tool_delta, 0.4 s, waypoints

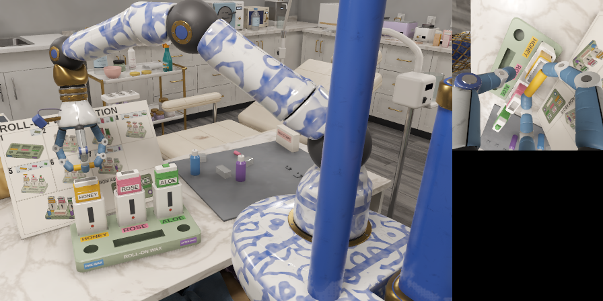R -323 409 860, 9 98 -20, -39 22 90, 45, tips 0 -27 145, 29 14 146, -28 14 146. Base. Camera 622, 0 39 92, 100 -1 0

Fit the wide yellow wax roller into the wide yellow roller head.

R501503518500500500485t500500500i493499498m507499498 B500500500
